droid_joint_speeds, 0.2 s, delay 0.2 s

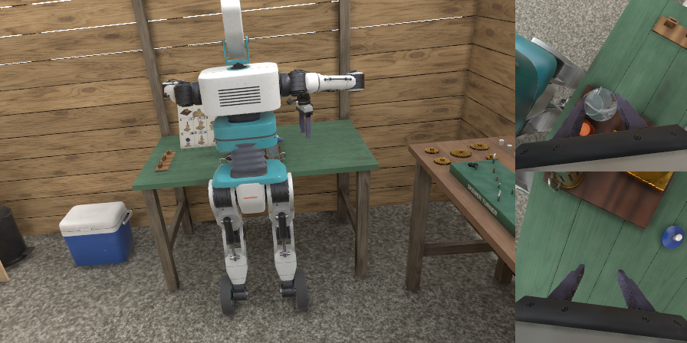R joints 67 67 -83 118 -105 82 -54, 380 -300 838, 0 0 -100, 97 26 0, 76. L joints 81 28 -93 133 92 -99 55, 229 129 901, -16 21 -97, 78 63 1, 63. Torso joints 374. Base. Camera -1606 -115 1619, 89 4 -45, 0 -100 -10

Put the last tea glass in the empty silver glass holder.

[0.00, 0.00, 0.00, 0.00, 0.00, 0.00, 0.00, 0.41, -0.04, -0.13, -0.04, -0.06, -0.03, 0.01, -0.05, 0.56, 0.000, 0.000, 0.000, 0.00]
